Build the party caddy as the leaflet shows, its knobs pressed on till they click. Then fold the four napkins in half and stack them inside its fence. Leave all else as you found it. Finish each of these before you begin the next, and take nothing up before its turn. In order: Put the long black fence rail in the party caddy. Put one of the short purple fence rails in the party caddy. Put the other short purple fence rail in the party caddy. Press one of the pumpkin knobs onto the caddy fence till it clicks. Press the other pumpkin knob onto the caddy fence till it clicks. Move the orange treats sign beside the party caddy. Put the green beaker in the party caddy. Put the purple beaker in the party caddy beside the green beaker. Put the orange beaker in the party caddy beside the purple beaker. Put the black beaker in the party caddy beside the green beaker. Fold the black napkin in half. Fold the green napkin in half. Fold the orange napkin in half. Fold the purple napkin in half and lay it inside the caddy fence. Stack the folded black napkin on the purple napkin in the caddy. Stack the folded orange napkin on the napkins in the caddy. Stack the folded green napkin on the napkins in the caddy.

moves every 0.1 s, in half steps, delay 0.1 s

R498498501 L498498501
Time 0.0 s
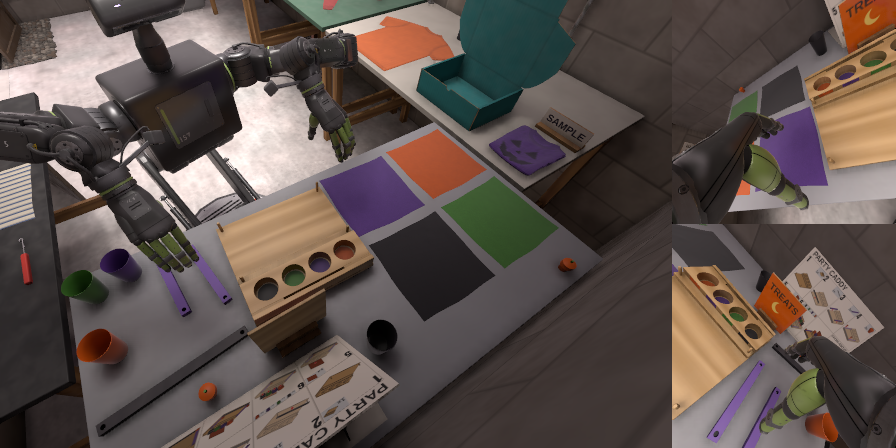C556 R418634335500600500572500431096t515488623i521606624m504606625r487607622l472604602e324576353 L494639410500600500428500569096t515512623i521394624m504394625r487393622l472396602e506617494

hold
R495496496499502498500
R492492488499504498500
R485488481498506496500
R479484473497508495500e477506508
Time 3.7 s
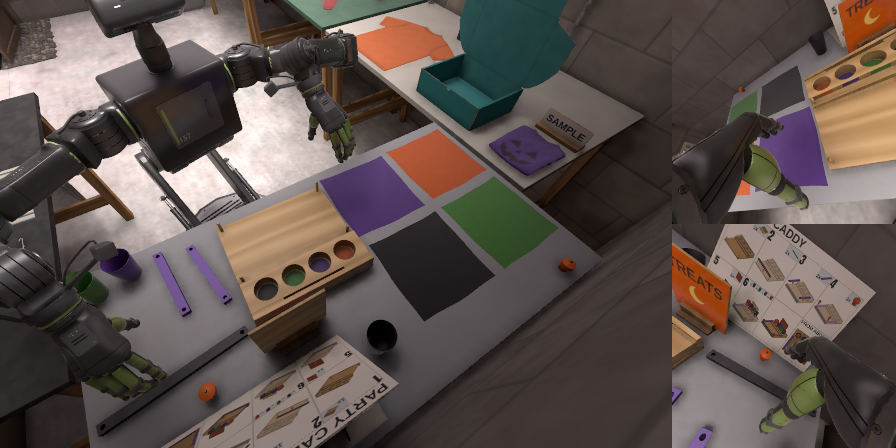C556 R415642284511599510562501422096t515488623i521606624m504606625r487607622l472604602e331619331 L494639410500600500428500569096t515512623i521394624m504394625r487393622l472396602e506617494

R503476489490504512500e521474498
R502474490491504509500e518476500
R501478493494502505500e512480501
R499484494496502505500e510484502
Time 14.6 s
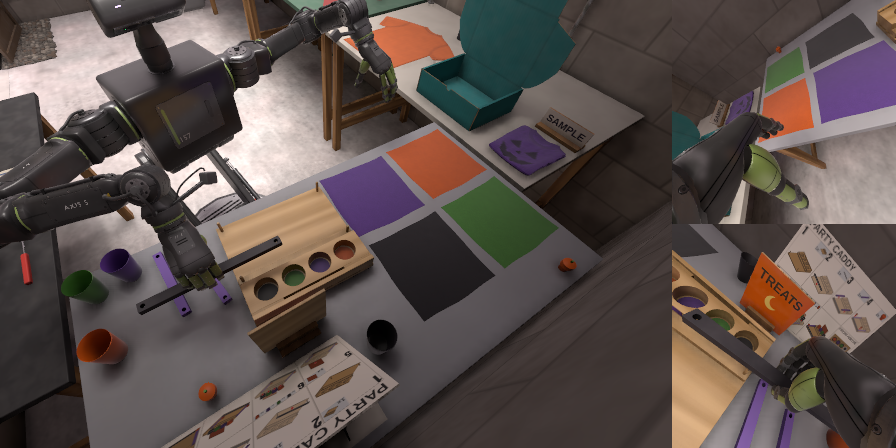C556 R434650328501600500557499418016t516531624i522563625m505562625r488561622l472560609e344611330 L531640476500600500422500562096t515512623i521394624m504394625r487393622l472396602e476624550

R529498582500502500500
R529498582
R531498585
R532498587503502501500e575476515
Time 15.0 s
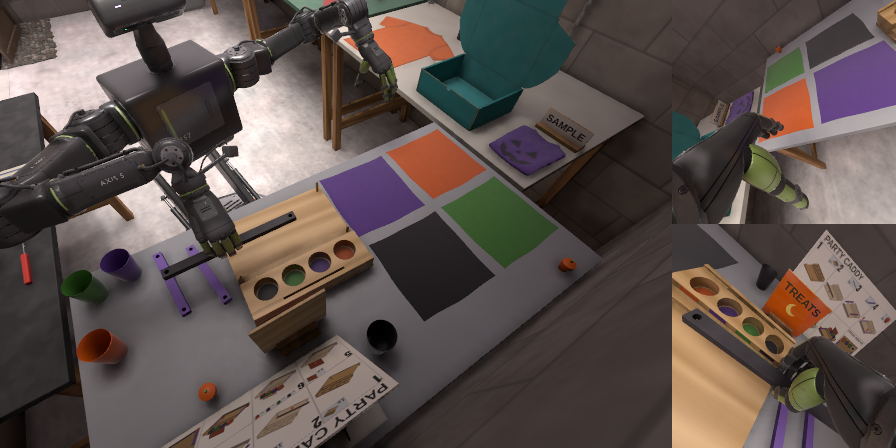C556 R441650346500600499556499417016t516531624i522563625m505562625r488561622l472560609e357607331 L531639476500600500422500562096t515512623i521394624m504394625r487393622l472396602e476624550

R531498585e576472521
R528498580
R526500577502502499500
R525504570
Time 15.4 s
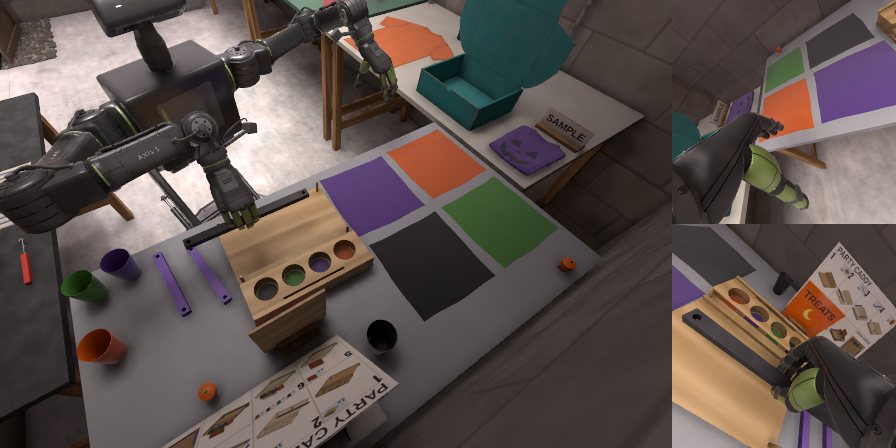C556 R448650364500600500556500417016t516531624i522563625m505562625r488561622l472560609e373602335 L531640476500600500422500562096t515512623i521394624m504394625r487393622l472396602e476624550

R522510565
R517516554
R513520543t499532486i498480492r501493497
R509524534e535500520
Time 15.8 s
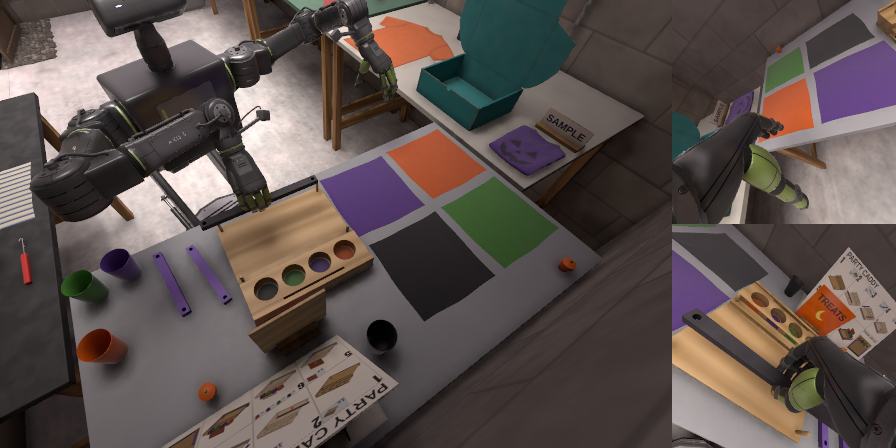C556 R453653378500600500555500416016t516531624i522563625m505562625r488561622l472560609e386602340 L531640476500600500422500562096t515512623i521394624m504394625r487393622l472396602e476624550

R508524529
R507522526r500495498
R505518522
R502512512
